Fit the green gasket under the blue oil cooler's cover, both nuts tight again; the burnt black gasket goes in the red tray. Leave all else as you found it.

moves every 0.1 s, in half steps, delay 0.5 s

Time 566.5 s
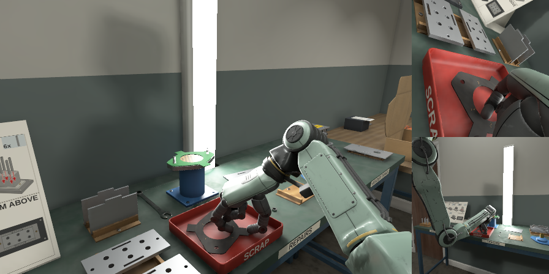C517 R520600383499600509400499508016t522531629i523580631m508554578r487551569e564567299

Rt500496500m500499506r500498506
Rt500498500i499503500m500499509r500498508
Ri500500499r500499506
Ri500499500m500500505r500499504
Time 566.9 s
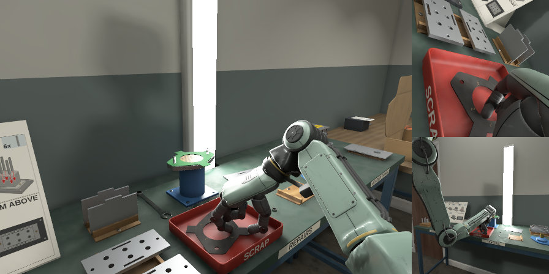C517 R520600383499600509400499508020t522529629i523582631m508554578r487551569e564567299

Rm500500503
hold
Rr500500501
hold
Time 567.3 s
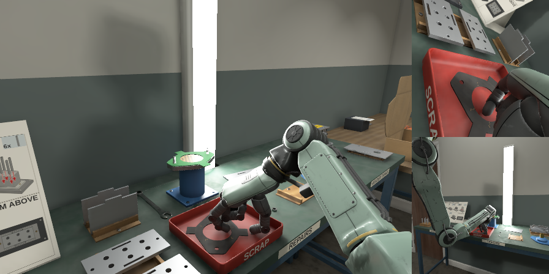C517 R520600383499600509400499508026t522525629i522588631m508552586r487549577e564567299

hold
R500484500500502500500
R500466500
R498456499499508502500
R500456500501516504500
R500456500500520506500
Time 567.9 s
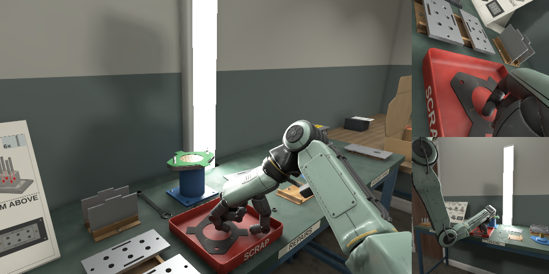C517 R520600383499600509400499508025t522525629i522587631m508552589r487548580e564567299

R500458500500520506500
R500468500501516504500
R500480500501510503500
R500490500
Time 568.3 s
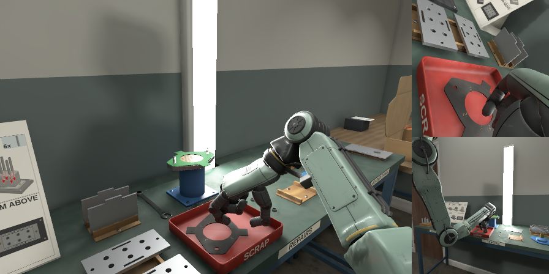C517 R519592383499600509401498513025t522525629i522587631m508552589r487548580e564567300

R500498500500502500500
hold
R500500500
hold
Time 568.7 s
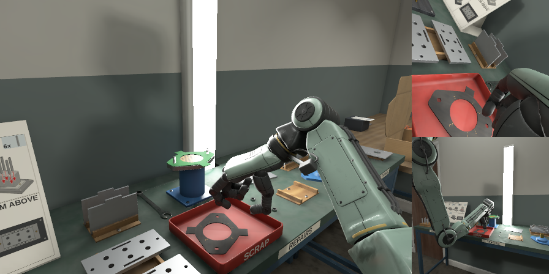C517 R519584383496599510404493527025t522525629i522587631m508552589r487548580e564568298

Rt500498504i500504506m499500505
Rt500489514i501516516m498506526
Rt500475519i503529518m498533551
Rt499468514i505530511m501563552
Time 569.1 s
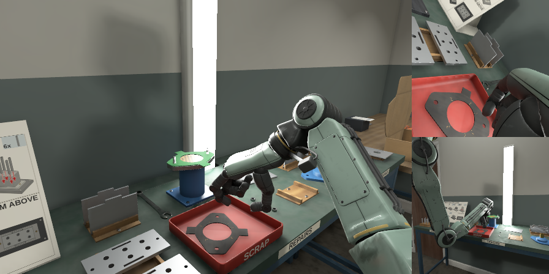C517 R519583383496599510404493528025t522525629i522587631m508552589r487548580e564568298

Rt499474504i505515503m502559531
Rt498486499i506507500m501535509
Ri504503499m501519500
hold
Rt499500500
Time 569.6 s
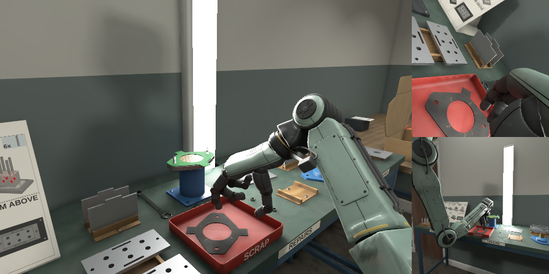C517 R519584383496599510404493528094t522496649i526621650m507597648r487548580e564568298

R504500501t500501501i500501500m500497500
R513500512500504500500t500505501i500498499m500492500
R528498525498510499500t500508501i500495499m500490500
R547496544498518499500t500510501i500491499m500490500
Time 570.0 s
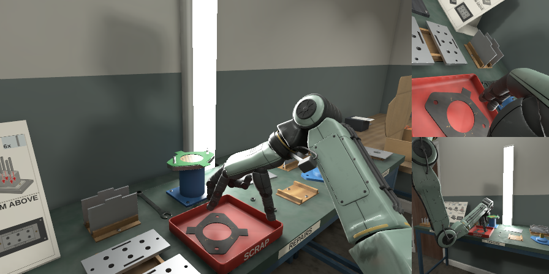C517 R519583383496599510404493528115t520487648i530621651m508625650r487548580e564568298

R562496557497524501500t499510500i501491500m500490500
R570496564497528501500t499510500i500490500m500489500
R573494567498528499500t500511500i500490500m500489500
R573494567498528499500t500511500i500489500m500489500
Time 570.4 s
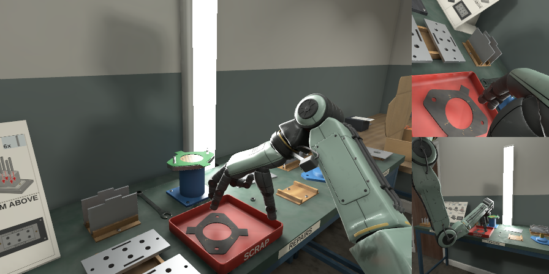C517 R524583387497599510406494533103t520494649i530616650m508617650r487548580e564567300

R573496569498528499500t500511500i500489500m500489500
R573496569498528499500t500510500i500489500m500489500
R573494567499528497500t500509500i500489500m500489500
R573494567499528497500t500509500i500489500m500489500
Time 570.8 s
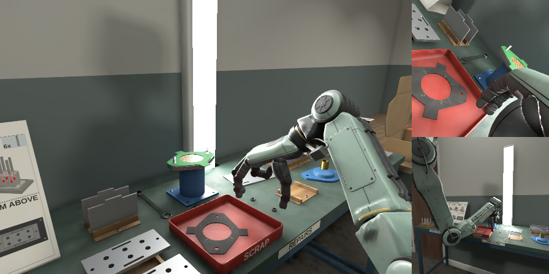C517 R540582401497600508415494552077t519507649i530603650m508603650r487548580e567565307

R573494567498530499500t500509500i500495500m500495500
R573496567498530499500t500509500i500495500m500495500
R573496569498528499500t500502499m500497499r500500499
R573494569499528497500i500498500m500499500r500501500
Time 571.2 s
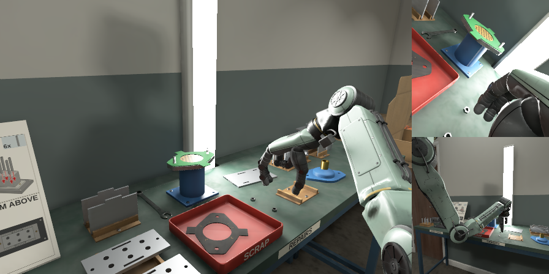C517 R556581416499600506428495569050t519519649i531589650m508589650r487548580e572562317

R573494569501528498500t500502500m500499500r500500501
R573494569500528500500t500503500i500498500r500500501
R573494567498530499500t501509499i500496499m500496499r500500497
R573494569499528497500t500501500i500501500m500501500r500500499
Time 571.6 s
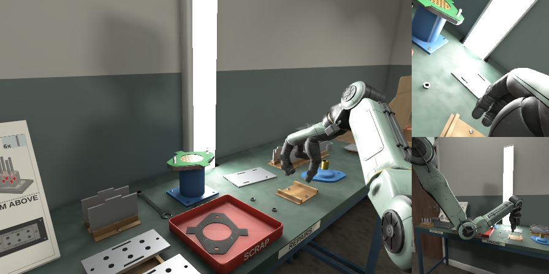C517 R573580431500600503445497583036t519527648i531583650m508582649r487548579e577557328

R570496566501528498500i500502500m500501500
R561496559500526500500r500500502
R552496550500520500500r500500501
R537496537501514498500
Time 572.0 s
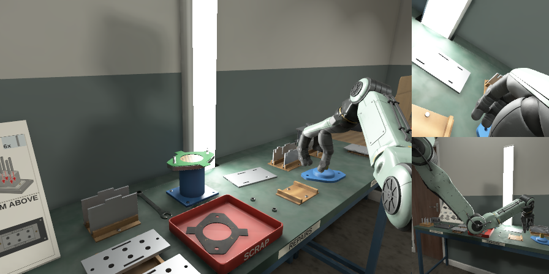C517 R589579446500600501464499593029t520532648i531580650m508581649r487549578e583549338

R524498522501510498500
R511498512
R501498504
hold
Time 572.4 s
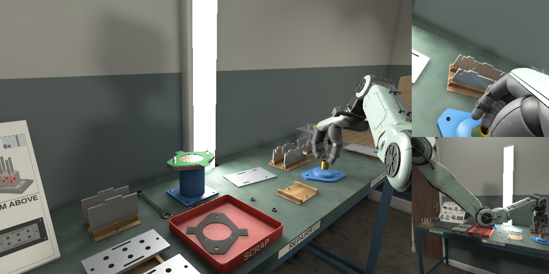C517 R603578458499600499481501598034t520530648i531582650m508582649r487548580e588539348

hold
R492510506
R486522510502502501500
R486534510
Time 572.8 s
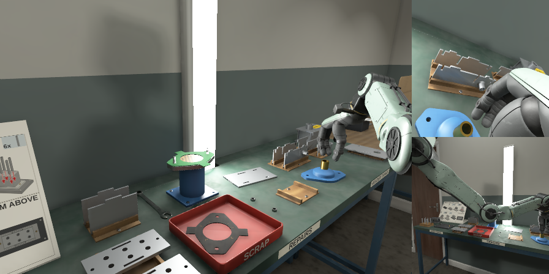C517 R605578461500600499484501599034t520530648i531583650m508582649r487548580e590536351

R492542506
R495536503
R498524499
R501510498
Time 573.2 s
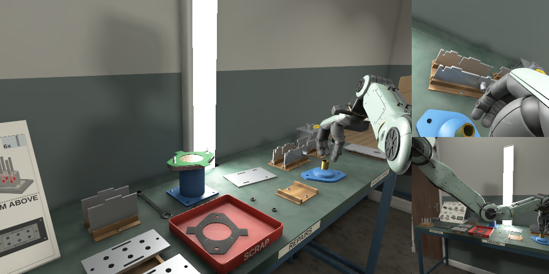C517 R603581462500600500485500599034t520529648i531583650m508582649r487548580e589536351

R500502500
hold
hold
Rt500501500i500498500m500499500
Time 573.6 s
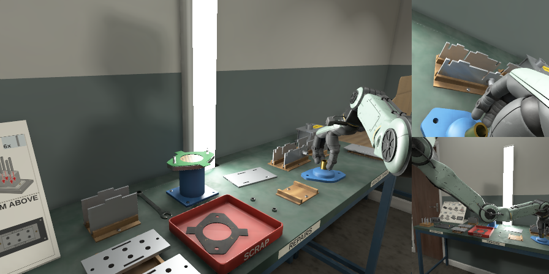C517 R602589462500600500485500599034t520529648i531583650m508582649r487548580e588536351

Rt500505500i500495500m500496500
hold
Rt500504500i500495500m500496500
Rt500504500i500495500m500496500
Rt500499500i500495500m500496500
R500500500i500495500m500496500
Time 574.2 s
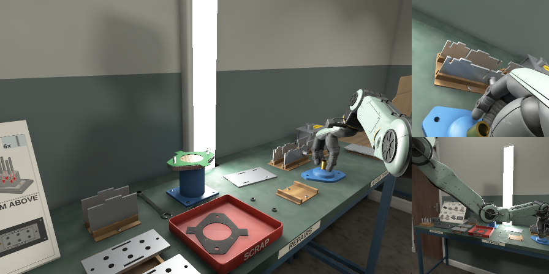C517 R602589463500600500485500599031t520531648i531580650m508581649r487548580e588537351

Ri500495500m500496500
Ri500495500m500496500
Ri500499500m500496500
Rm500495500
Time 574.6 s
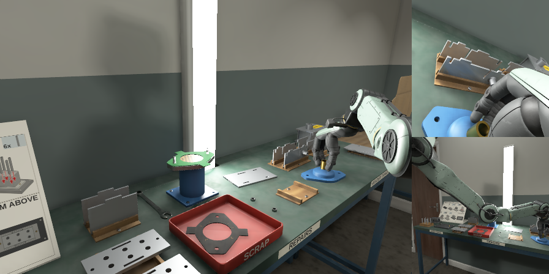C517 R602589462500600500485500599022t520534649i531574650m508576649r487548580e588537351

Rt500505499i499496499m500499499
Rt501513497i499492497m500496497r500500497
Rt501519495i498490496m499494496r500500496
Rt501514497i499492498m499494498
Rt501514497i499492498r500500497
